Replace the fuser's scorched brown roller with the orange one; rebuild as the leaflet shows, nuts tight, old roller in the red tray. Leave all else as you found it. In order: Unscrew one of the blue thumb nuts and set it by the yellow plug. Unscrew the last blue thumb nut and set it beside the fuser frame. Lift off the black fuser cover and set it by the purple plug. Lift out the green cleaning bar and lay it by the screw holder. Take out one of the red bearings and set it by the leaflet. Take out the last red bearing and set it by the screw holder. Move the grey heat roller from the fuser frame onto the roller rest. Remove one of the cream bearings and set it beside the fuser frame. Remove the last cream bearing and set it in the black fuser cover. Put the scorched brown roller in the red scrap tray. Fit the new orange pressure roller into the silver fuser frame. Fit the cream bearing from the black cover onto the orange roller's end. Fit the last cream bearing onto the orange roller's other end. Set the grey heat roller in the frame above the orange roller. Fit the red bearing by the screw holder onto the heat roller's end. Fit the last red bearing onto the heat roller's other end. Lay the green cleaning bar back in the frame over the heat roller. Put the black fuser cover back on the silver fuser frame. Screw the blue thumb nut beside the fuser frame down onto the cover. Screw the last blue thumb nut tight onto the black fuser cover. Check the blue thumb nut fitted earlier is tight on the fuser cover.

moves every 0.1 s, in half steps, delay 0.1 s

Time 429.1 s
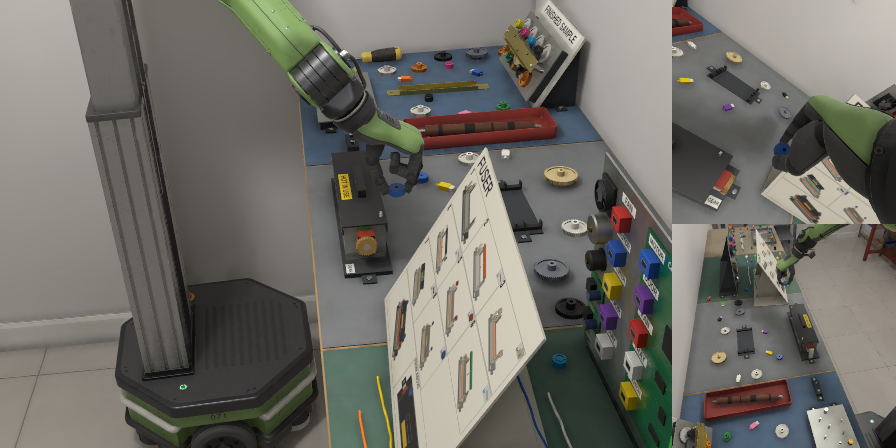C532 R513667539499600501600501508010t515529624i515563625m507545563r490542556e445577573

R487540543504498500500
R481554558
R479558562
R482550555497500499500
R486536542497502499500
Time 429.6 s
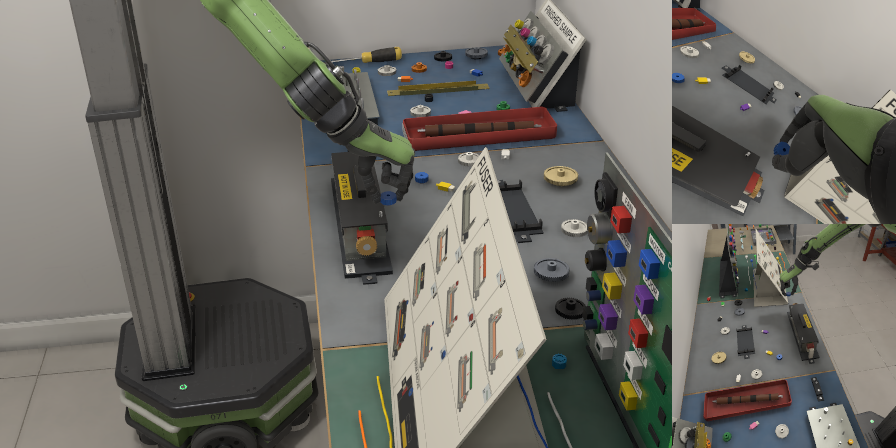C532 R509679552499600503600500509010t515529624i515563625m507545563r490542556e440581572

R489524531497502499500
R494518522497502499500
R497508511
hold
hold
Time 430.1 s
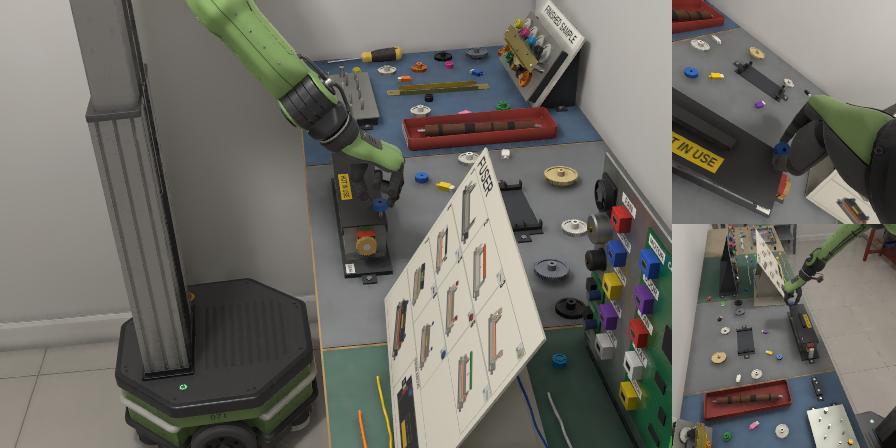C532 R507684558500600501600500508010t515529624i515563625m507545563r490542556e438583571

R501498502
R502498504
hold
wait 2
R500504500
R500512500
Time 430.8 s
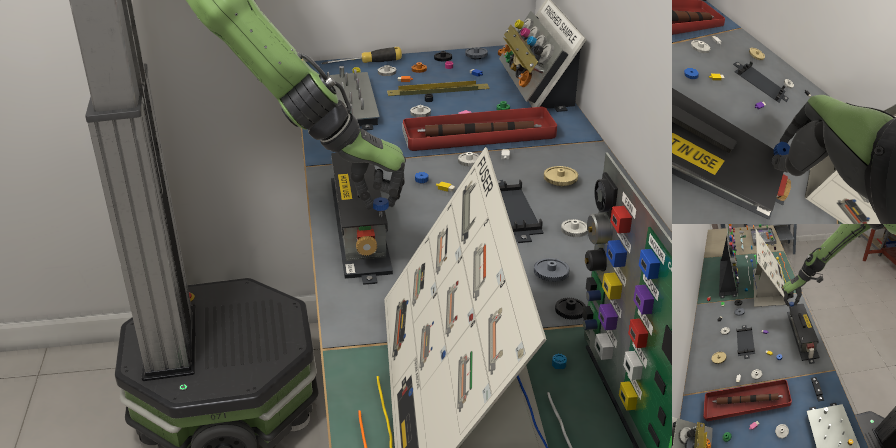C532 R508684558500600501600500508010t515529624i515563625m507545563r490542556e438583571

R500516500
R500512500
hold
hold
hold
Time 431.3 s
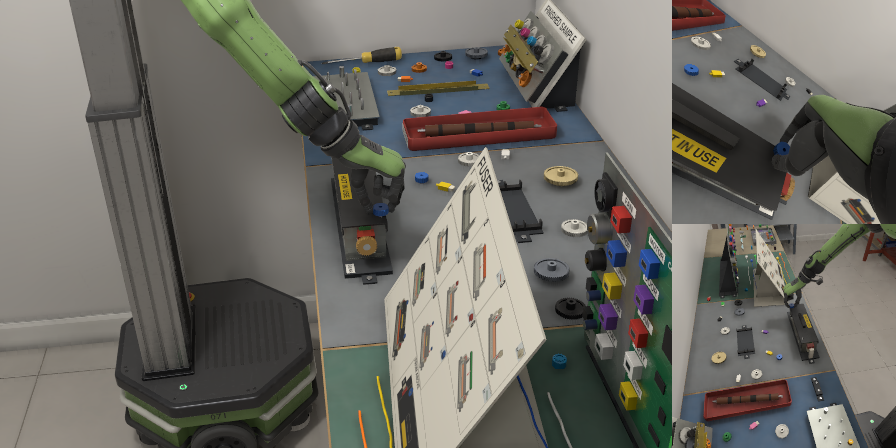C532 R507687559500600501600500508010t515529624i515563625m507545563r490542556e438585571

Rt501513497
Rt501505499i501496499m500500501r500500501
Rt500496500i500505500m500500502r500499502
Rt498496500i502505500m500500503r500499503
Rt493498500i507503500m500500503
Rt487502500i512498500m500500503r500500502
Rt485506500i513493500r500500502
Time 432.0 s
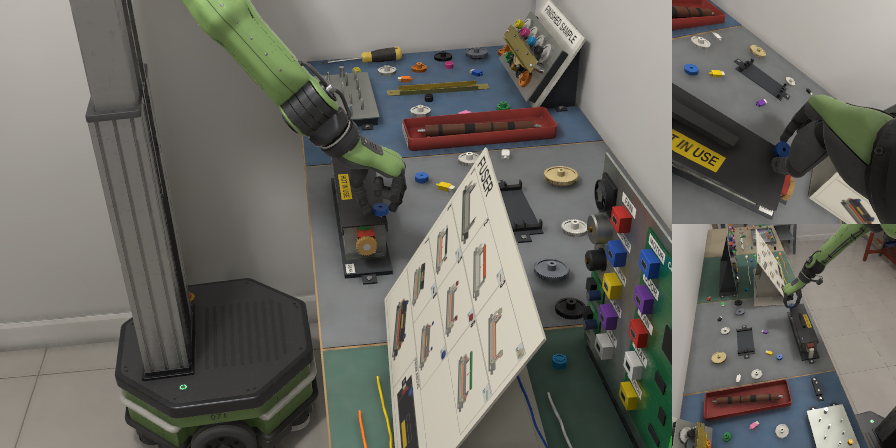C532 R508687558500600501600500508016t513525624i518567625m507545566r490541559e438585571

Rt491508500i509492500
Rt499509500i501491499m500500501
Rt507512499i495489497r500500501
Rt510513498i493487496m500500501
R501500502t511509499i495492498
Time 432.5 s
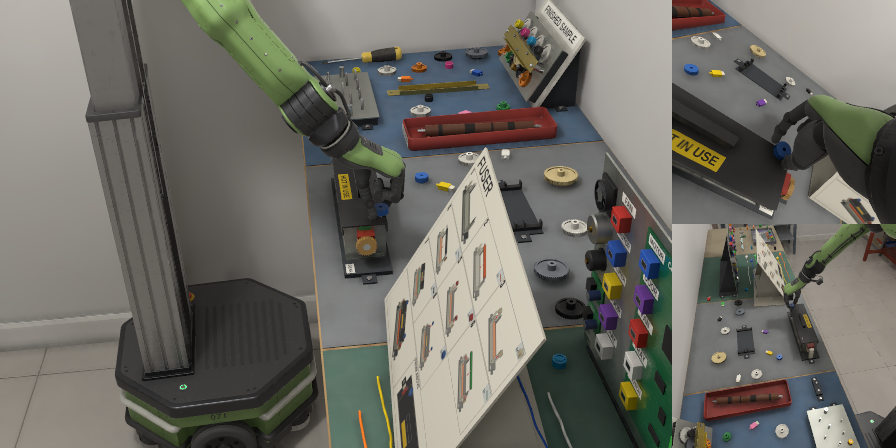C532 R507687558500600501600500508003t501533625i529556624m507545568r490541561e438585571

Rt511508498i495493497m500500501r500500501
Rt512509498i495493497
Ri495493496
Rt512511497i494492496
Rt512512496i494492496
